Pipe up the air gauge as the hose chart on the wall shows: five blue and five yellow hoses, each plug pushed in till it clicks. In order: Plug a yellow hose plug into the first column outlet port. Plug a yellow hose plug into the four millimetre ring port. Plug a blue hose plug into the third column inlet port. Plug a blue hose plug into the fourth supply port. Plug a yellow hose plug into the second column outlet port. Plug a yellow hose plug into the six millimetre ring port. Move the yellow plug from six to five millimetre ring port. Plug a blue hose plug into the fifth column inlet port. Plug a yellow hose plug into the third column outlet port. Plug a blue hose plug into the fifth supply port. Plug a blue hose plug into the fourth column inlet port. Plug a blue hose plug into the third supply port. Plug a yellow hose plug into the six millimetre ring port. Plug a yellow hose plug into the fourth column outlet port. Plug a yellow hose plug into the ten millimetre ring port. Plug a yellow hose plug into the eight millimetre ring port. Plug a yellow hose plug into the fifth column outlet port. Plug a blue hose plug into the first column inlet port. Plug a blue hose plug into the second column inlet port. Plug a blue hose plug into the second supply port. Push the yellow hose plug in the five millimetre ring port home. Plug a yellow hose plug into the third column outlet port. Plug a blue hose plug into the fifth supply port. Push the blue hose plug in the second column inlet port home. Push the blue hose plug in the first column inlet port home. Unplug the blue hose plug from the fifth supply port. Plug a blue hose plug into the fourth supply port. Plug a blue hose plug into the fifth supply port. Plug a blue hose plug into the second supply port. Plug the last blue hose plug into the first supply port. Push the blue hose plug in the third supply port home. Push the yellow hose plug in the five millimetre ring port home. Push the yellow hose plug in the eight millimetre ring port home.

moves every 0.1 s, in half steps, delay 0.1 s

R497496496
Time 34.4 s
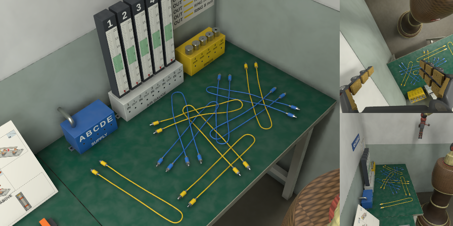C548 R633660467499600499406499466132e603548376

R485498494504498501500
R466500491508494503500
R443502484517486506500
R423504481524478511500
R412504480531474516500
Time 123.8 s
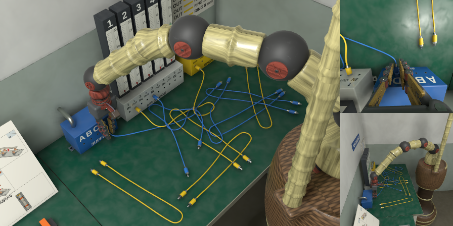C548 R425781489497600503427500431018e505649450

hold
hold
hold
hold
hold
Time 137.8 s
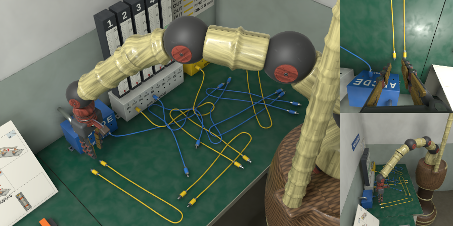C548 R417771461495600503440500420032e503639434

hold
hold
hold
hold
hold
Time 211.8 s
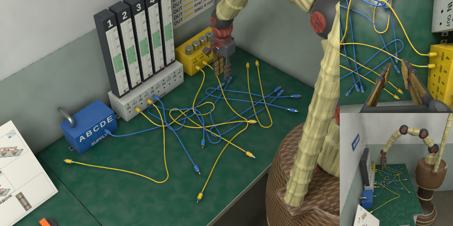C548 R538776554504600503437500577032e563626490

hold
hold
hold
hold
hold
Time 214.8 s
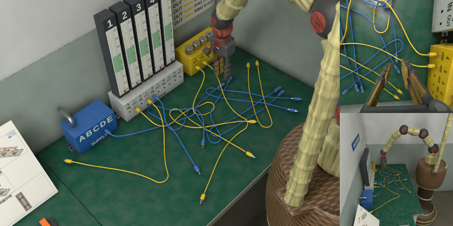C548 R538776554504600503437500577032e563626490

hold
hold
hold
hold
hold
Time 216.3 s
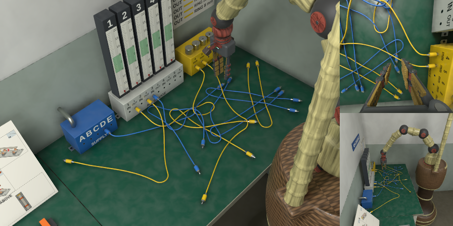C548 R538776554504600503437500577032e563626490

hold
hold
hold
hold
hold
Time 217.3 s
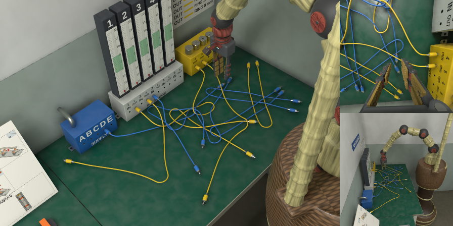C548 R538776554504600503437500577032e563626490

hold
hold
hold
hold
hold
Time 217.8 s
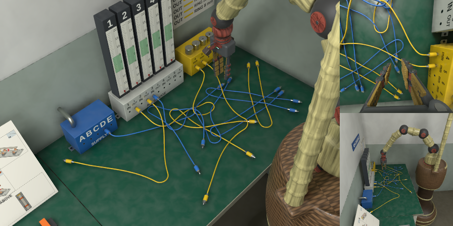C548 R538776554504600503437500577032e563626490

hold
hold
hold
hold
hold
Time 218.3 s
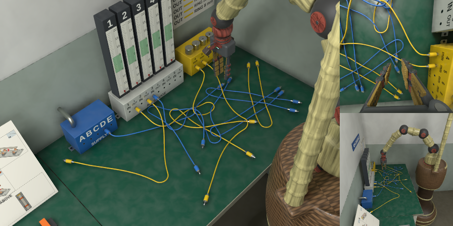C548 R538776554504600503437500577032e563626490

hold
R488506488500498502488
R474514475498496502500
R465522467498496502500
R461526465498494502500
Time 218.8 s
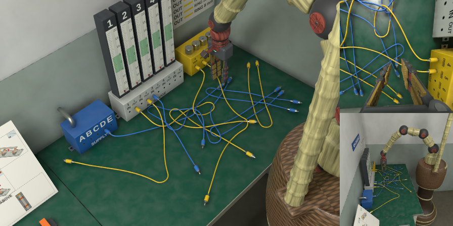C548 R534778551503600502435500576032e561627490

R465534467498494502500
R472538476
R486534486
R497528492500500502500
R501514496
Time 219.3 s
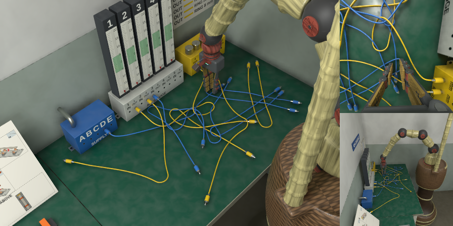C548 R526788545503600502433501574020e555633489

R504502499500500502500
R515496508500504502500
R525498519500508500500
R530498524500508500500
R531498522
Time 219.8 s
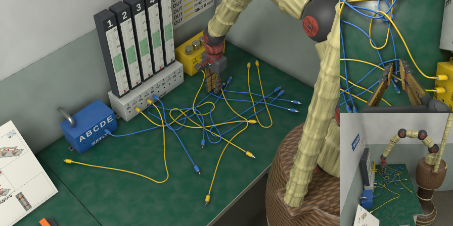C548 R529790548502600502436500577020e556635491

R529496522500502500500
R529496522
R529496522
R525496517
R504500499
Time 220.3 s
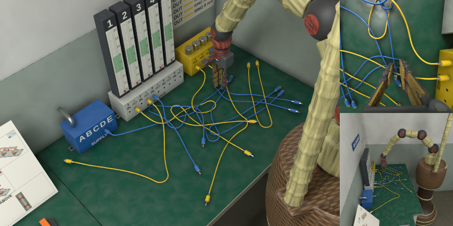C548 R537790554502600501437500578020e561636494

R483504482
R481502482
R492502489
hold
hold
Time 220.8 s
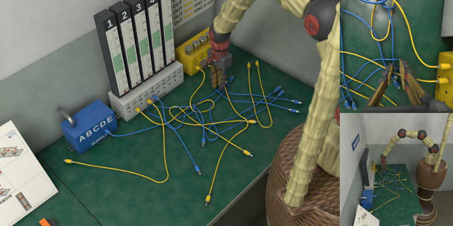C548 R534790552502600502437500578020e560636494

hold
hold
hold
hold
hold
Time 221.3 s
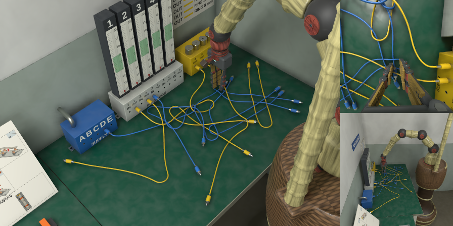C548 R534790552502600502437500578020e560636493

hold
hold
hold
hold
hold
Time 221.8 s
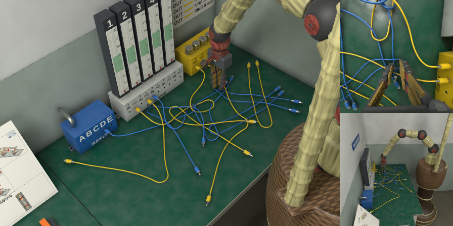C548 R534790552502600502437500578020e560636493

hold
hold
R504484497
R504466497502500500512
R511448505502500498500
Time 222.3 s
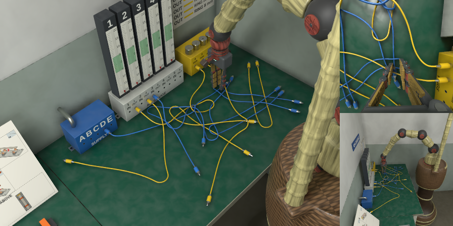C548 R534788552502600502437500578020e560636493

R518442510502500498500
R520450515
R518466512500500498500
R511482507
hold
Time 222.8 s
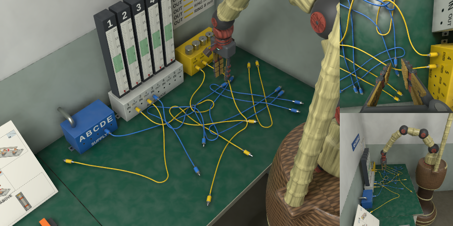C548 R538777555503600503437500578032e563627491

hold
hold
hold
hold
hold
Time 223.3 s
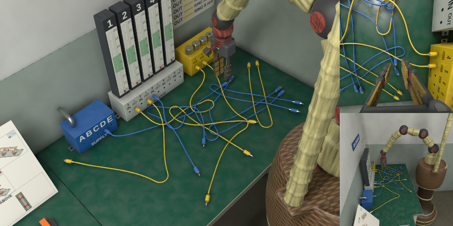C548 R538777555504600503437500578032e563627491

hold
hold
hold
hold
hold
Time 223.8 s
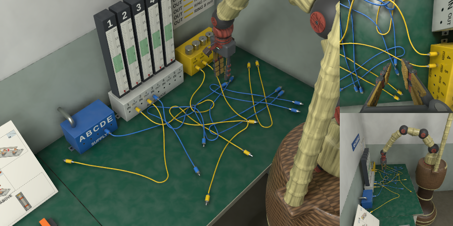C548 R538777555504600503437500578032e563627491

hold
hold
hold
hold
hold
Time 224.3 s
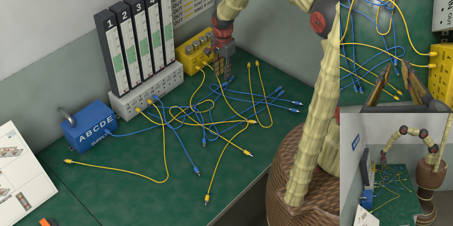C548 R538777555504600503437500578032e563627491

hold
hold
hold
hold
hold
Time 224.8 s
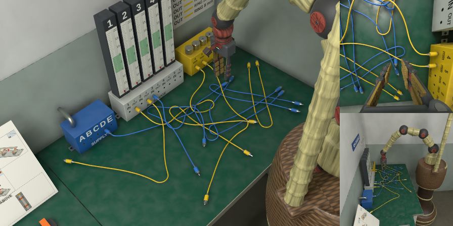C548 R538777555504600503437500578032e563627491

hold
hold
hold
hold
hold
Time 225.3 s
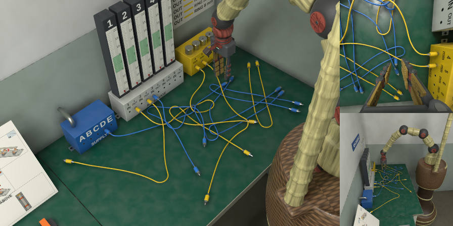C548 R538777555504600503437500578032e563627491

hold
hold
R509472505
R514448512
R521444521502494500500
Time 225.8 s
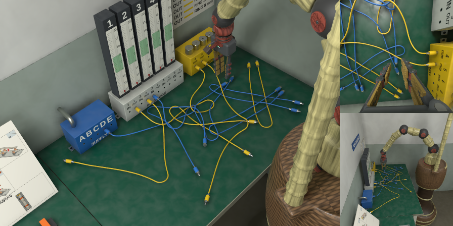C548 R539774556504600503437500578032e563626490

R528460524500486500500
R533478534500468500500
R536492541500454500500
R533514534500458500500
R525526523500468500500
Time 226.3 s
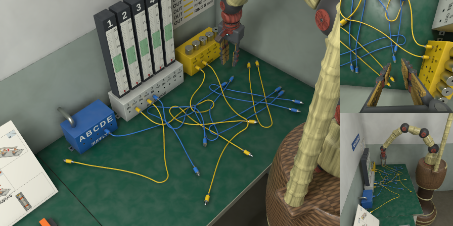C548 R547767565502600504419499559032e569622491

R516538510502482500500
R507538505
R504526497
hold
hold
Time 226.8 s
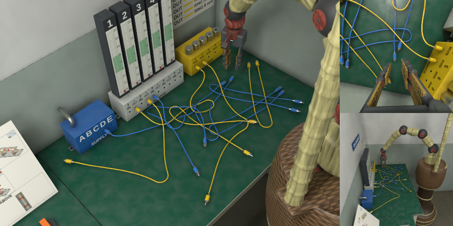C548 R549776567502600505413499549032e570629496

hold
hold
hold
hold
hold
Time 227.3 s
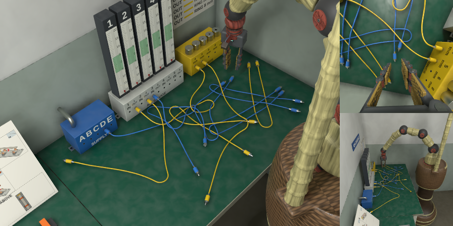C548 R549776567502600505413499550032e570629496

hold
hold
hold
hold
hold
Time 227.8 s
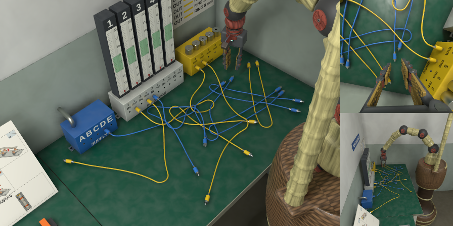C548 R549776567502600505413499550032e570629495

hold
hold
hold
hold
hold
